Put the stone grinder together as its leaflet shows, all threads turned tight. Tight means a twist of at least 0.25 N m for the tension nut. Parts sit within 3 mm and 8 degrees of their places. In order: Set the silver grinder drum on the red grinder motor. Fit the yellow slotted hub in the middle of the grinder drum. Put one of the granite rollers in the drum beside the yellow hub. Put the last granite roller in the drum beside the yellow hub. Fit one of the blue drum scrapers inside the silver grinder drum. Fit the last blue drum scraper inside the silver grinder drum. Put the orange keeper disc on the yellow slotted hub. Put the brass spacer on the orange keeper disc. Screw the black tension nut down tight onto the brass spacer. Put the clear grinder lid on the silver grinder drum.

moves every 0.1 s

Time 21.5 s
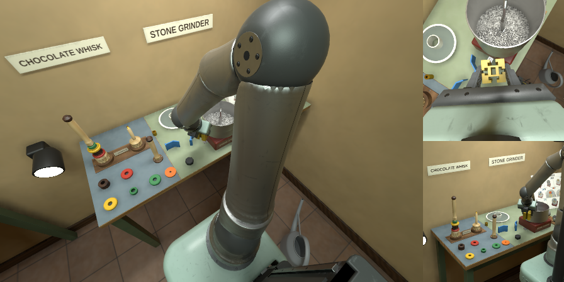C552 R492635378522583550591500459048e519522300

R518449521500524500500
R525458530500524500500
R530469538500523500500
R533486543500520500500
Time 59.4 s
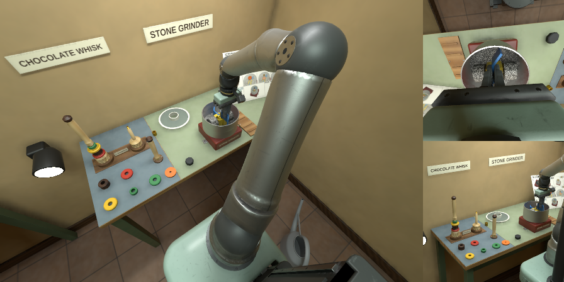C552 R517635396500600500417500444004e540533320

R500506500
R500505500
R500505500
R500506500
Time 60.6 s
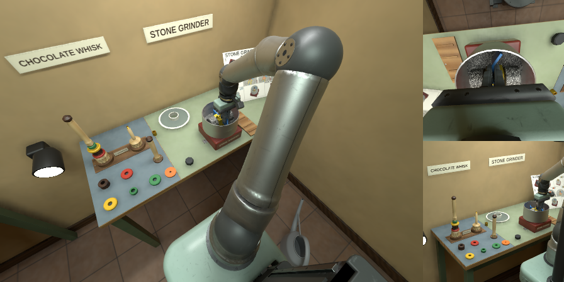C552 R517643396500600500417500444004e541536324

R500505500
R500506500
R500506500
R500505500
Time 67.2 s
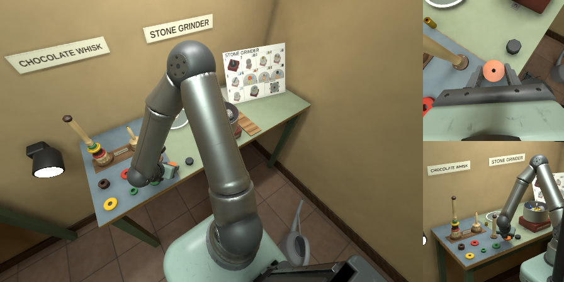C552 R457664350519578560595500469049e493543334

R526465527
R528467528
R529469530500499499500
R530470530
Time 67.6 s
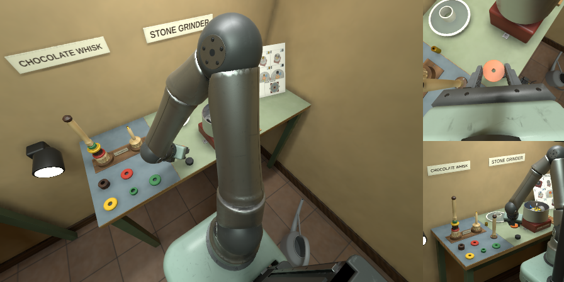C552 R470649363519578560595500470049e509529317

R530471531
R530472531501500500500
R531473532
R531474532
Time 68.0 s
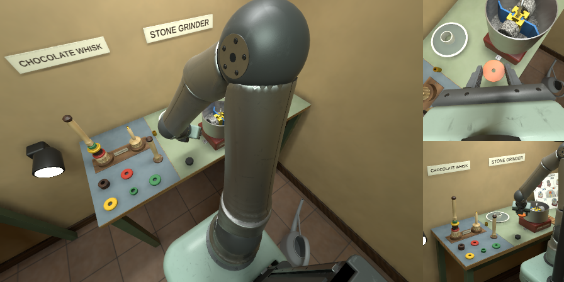C552 R483636377519577560595500470049e515522301

R531475532500499500500
R532476533
R533478533
R534481534e512501502
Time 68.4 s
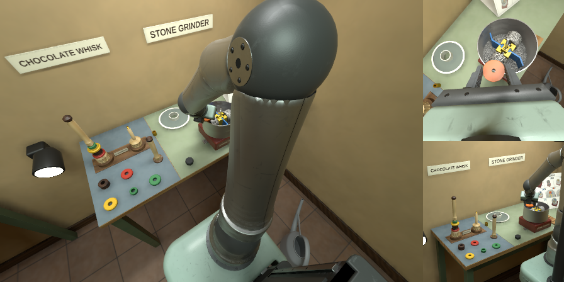C552 R497626391518578560596500471049e518521295

R534486535e517503510
R533493533
R522506523501499500500
R512515512
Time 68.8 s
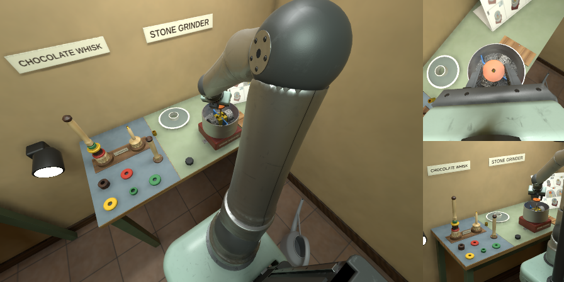C552 R511623405518577561596500472049e525523301

R504512504
hold
hold
hold
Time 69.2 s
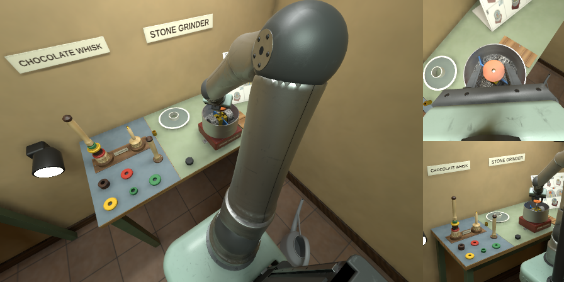C552 R512626406518577561596500472049e526524304

R500502500
R500503500
R500505500
R500507500
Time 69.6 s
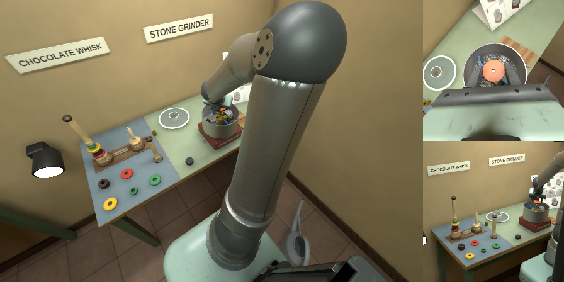C552 R512628406518577561596500472049e526524305

R500510500
R500514500
R500519500
R500521500
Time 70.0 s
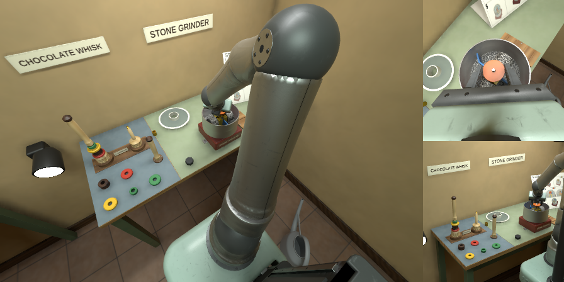C552 R512634406518577561596500472049e527526310

R500518500
R499512500
R500506500
hold
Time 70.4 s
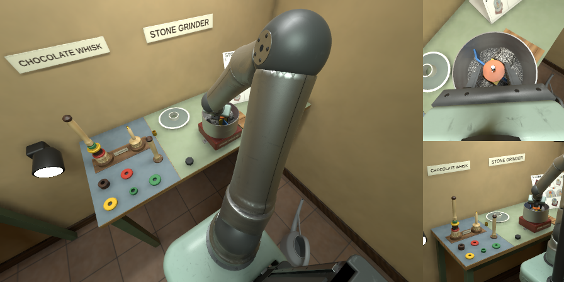C552 R512640406518577561596500472049e529528315

hold
hold
R500500500499500500511
hold
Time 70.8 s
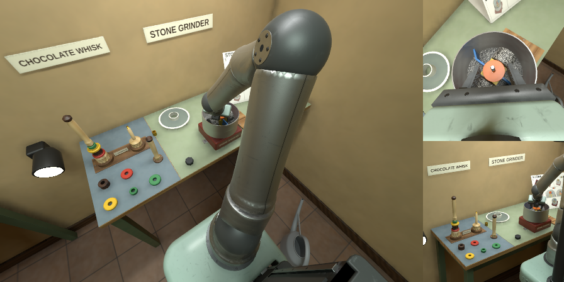C552 R512640406518578560596500472060e529528315

R500500500500500500500
hold
hold
hold
R500487500
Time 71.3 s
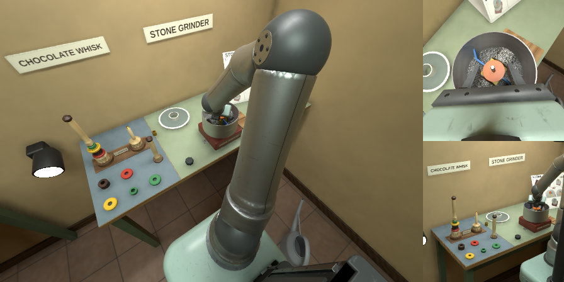C552 R512640406518577561596500472060e529528315

R499473500
R495469499500498500500
R491472500500496500500
R483481501501495500500e497496489
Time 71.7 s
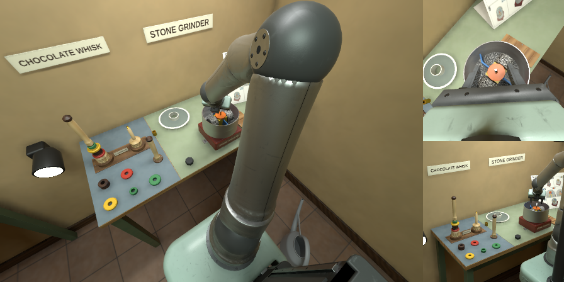C552 R510627406516577561597500475060e525524305

R476491500501494500500
R473499500501493500500
R470502500501491500497
R463507500501488500500
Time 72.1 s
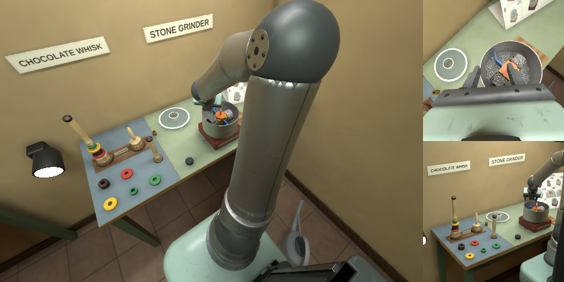C552 R500626406511577564599500484060e524524305

R456511500501484500497
R449515499502480500500
R445518499502478500496e502511526
R443521498502476501500e505516533
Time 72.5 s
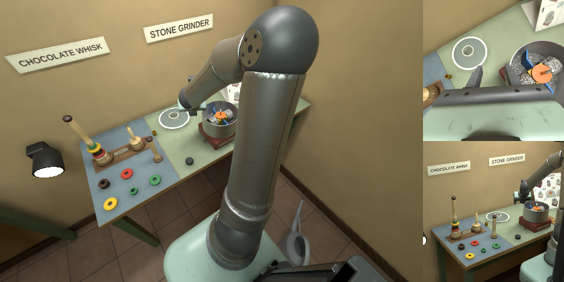C552 R476632405491575566599499514050e523528315

R443522498503475501500e507520538
R443524497503474501500
R444526498502475502496
R446528497502476502500
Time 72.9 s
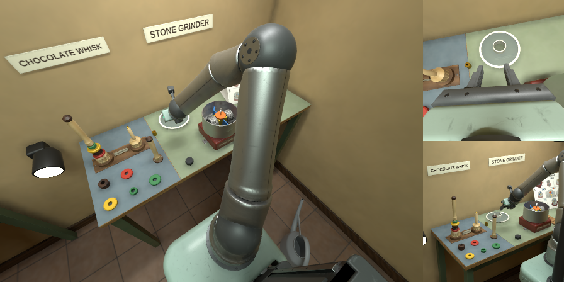C552 R451643404465572560586500551046e526538333

R447529497502478502500
R451530497501481502500
R457531497501484501500
R470528498501489501500
